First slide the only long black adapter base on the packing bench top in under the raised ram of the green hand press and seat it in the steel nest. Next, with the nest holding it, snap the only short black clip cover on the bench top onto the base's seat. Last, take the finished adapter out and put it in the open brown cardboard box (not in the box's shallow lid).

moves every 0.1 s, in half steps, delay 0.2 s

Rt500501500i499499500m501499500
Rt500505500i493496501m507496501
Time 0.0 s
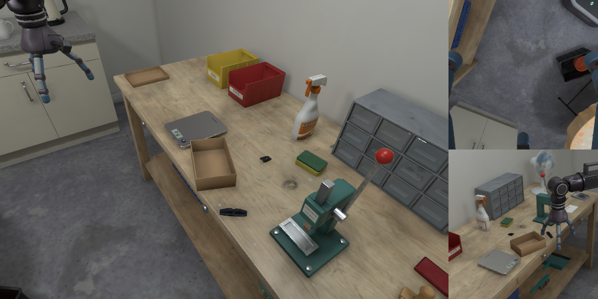C542 R388590415499600500416499445142t500418647i571541647m429541647e387529390

Rt500523506i477487506m523487506
Rt500540507i473485505m527485505
Rt500540504i473485503m527485503
Rt500544495i473485499m527485499
Rt500545486i478487497m522487497
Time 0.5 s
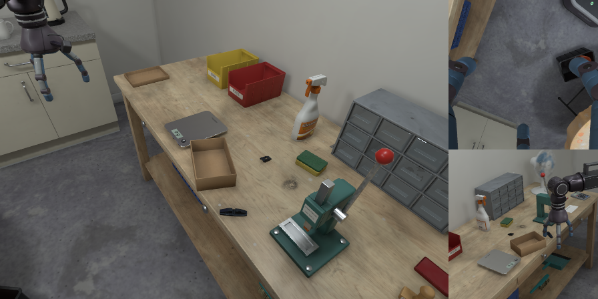C542 R387590415499600500416499445094t500448653i549528652m451528652e387529390

Rt500542478i483490495m517490495
Rt500537470i490494496m510494496
Rt500530468
Rt500521474
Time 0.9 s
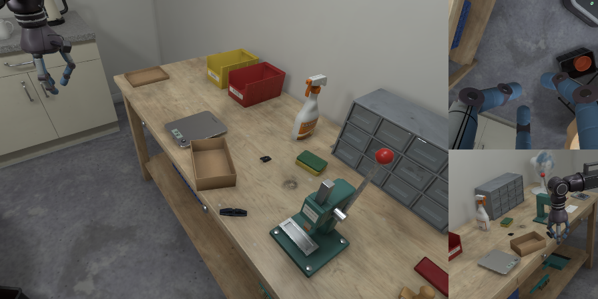C542 R387590415499600500416499445021t500502636i523514648m477514648e387529390

hold
Rt500504491
hold
Rt500500496
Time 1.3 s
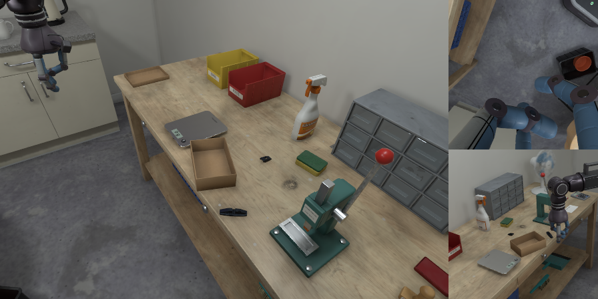C542 R387590415499600500416499445034t500528606i520512647m480512647e387529390

R505500498500504500500t500497502
R520500492499518496500t500497502
R540500483501536490500t500498501
R560498475503556486500
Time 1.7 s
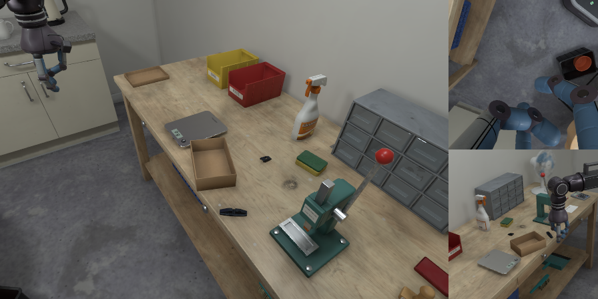C542 R388590415500600500415500447033t500526604i520512647m480512647e387529390

R575498468504568484500t500500498
R583498464505576485500t500501498
R586498463505578485500t500501498
R586496463507580486500t500501498
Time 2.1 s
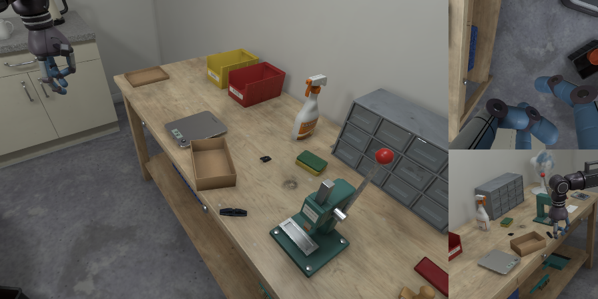C542 R399590410507600500403507477033t500526603i520512647m480512647e392529385

R586496463510580484500t500500498
R586496463512580485500t500500498
R587494463514580484500t500500498
R586494463514578484500
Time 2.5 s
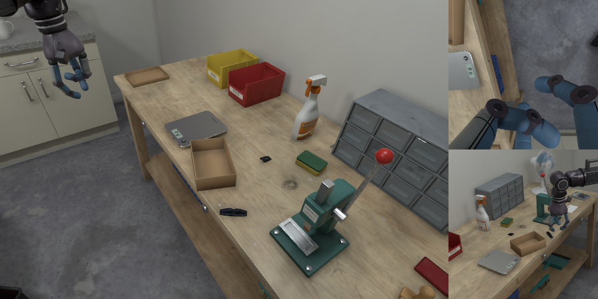C542 R412589404515599500403515520034t500527600i520512647m480512647e400529380

R587492463516578485500t500501501
R586492463516578485500
R586492463519578483500t500501503
R586492463521578484500
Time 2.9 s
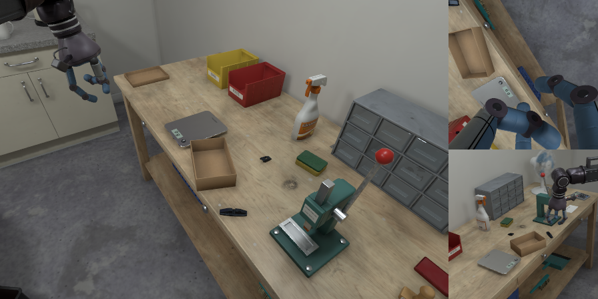C542 R426588398523597499422519559034t500528600i520512647m480512647e407529374

R586492463523576483500
R587490463525576483500
R587488463525576483500
R587488463527576484500
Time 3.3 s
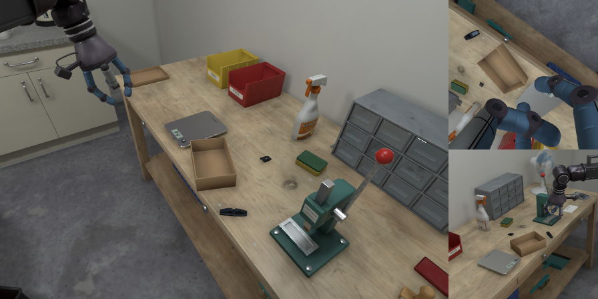C542 R440587392531595499454516588034t500528602i520512647m480512647e414529369

R586488463529574485500t500500499
R586488463531574484500
R586486463531574484500t500500501
R586486463533574484500t500500501
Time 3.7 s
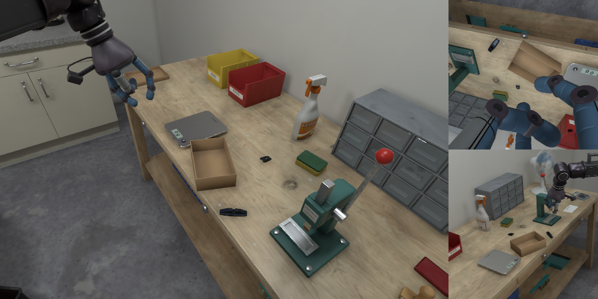C542 R453585387538592499494504600035t500528601i520512647m480512647e422529363

R586486463534572482500
R586484463536570483500
R586484463538570484500
R587484463540570483500t500500499
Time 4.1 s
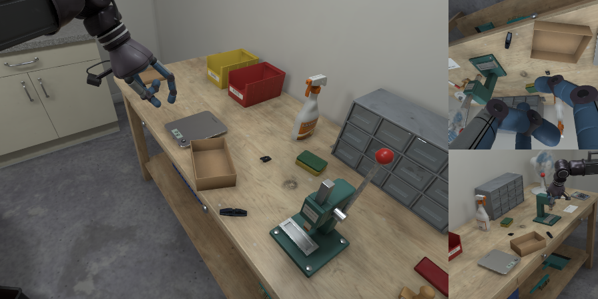C542 R467583381546589498532485593034t500528602i520512647m480512647e429529358

R587484463540570483500
R587482463542568483500t500500501
R586482463542566483500t500500501
R586482463545566482500
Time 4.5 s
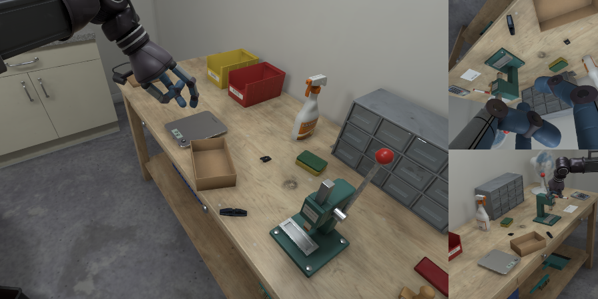C542 R481581375553585498562463570035t500528602i520512647m480512647e437529354

R586480463547566483500
R585480465547564483500t500500499
R582480466547560483500
R575482468543554486500
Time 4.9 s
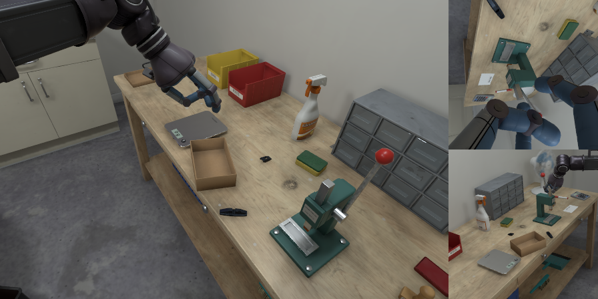C542 R495578369560580498576444533035t500528602i520512647m480512647e445529349

R563484474536546488500t500500501
R541490481524530492500t500500501
R520494490
R508496496505506498500
